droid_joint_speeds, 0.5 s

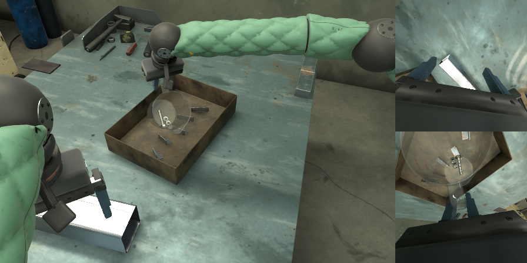R joints 102 -13 -106 47 -90 72 -117, 970 326 243, 40 0 -92, 1 100 1, 22. L joints 42 106 -23 116 109 -102 19, 488 649 408, 0 0 -100, 0 100 0, 110. Torso joints 635. Camera 195 580 828, 64 -32 -70, -44 -90 1

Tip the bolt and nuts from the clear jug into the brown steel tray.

[0.01, 0.03, -0.07, 0.08, -0.12, -0.13, 0.07, 1.00, 0.00, 0.00, 0.00, 0.00, 0.00, 0.00, 0.00, 0.00, 0.000]
